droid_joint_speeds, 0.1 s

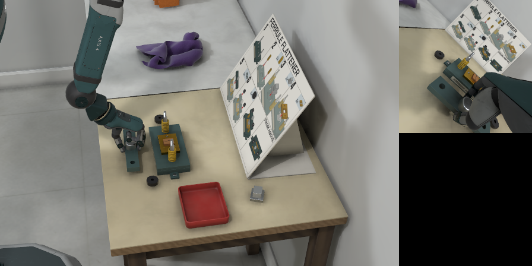R joints -5 83 117 -57 0, 430 46 33, 0 0 -100, 100 8 0, 16, tips 15 26 124, 14 68 125, 7 45 63. Torso joints 899. Base. Camera 470 -1228 1129, 9 77 -64, 99 -10 2

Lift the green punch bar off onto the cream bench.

[0.00, 0.00, 0.01, -0.01, 0.00, 0.82, 0.000, -0.012, 0.000, 0.000, 0.012, 0.000, 0.000, 0.000, 0.000, 0.000, 0.000, 0.000, 0.00]
